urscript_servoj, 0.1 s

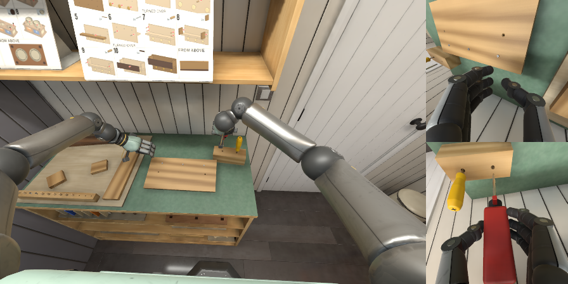R joints 64 13 -62 76 -69 -62 40, 721 -29 1101, 64 -4 -77, 9 100 3, 35, tips 0 -28 144, 23 25 146, 0 25 146, -23 25 146. L joints 70 52 -88 59 -55 25 5, 645 361 993, 22 -51 -83, 14 86 -49, 13, tips 0 17 145, 23 -15 146, 0 -14 146, -23 -14 146. Torso joints 914. Base. Head 2 47. Camera 137 5 1641, 68 3 -73, 4 -100 0
servoj([1.1117, 0.2214, -1.0818, 1.3338, -1.1983, -1.0887, 0.6925]) # right
rq_move(184) # right
set_thumb([0.000, -0.028, 0.144]) # right
set_index([0.023, 0.025, 0.146]) # right
set_middle([0.000, 0.025, 0.146]) # right
set_ring([-0.023, 0.025, 0.146]) # right
servoj([1.2285, 0.9024, -1.5288, 1.0243, -0.9552, 0.4450, 0.0864]) # left
rq_move(228) # left
set_thumb([0.000, 0.017, 0.145]) # left
set_index([0.023, -0.015, 0.146]) # left
set_middle([0.000, -0.014, 0.146]) # left
set_ring([-0.023, -0.014, 0.146]) # left
set_torso([0.914])
set_base([0.000, 0.000, 0.0000])
set_head([0.0403, 0.8199])

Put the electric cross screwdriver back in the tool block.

servoj([1.1062, 0.2306, -1.1112, 1.3298, -1.1533, -1.0817, 0.6780]) # right
rq_move(214) # right
set_thumb([0.000, 0.013, 0.124]) # right
set_index([0.023, 0.002, 0.138]) # right
set_middle([0.000, 0.000, 0.137]) # right
set_ring([-0.023, 0.000, 0.136]) # right
servoj([1.2290, 0.9029, -1.5288, 1.0226, -0.9567, 0.4474, 0.0866]) # left
set_middle([0.000, -0.015, 0.146]) # left
set_ring([-0.023, -0.015, 0.146]) # left
set_base([0.000, 0.000, -0.0001])
set_head([0.0378, 0.8202])
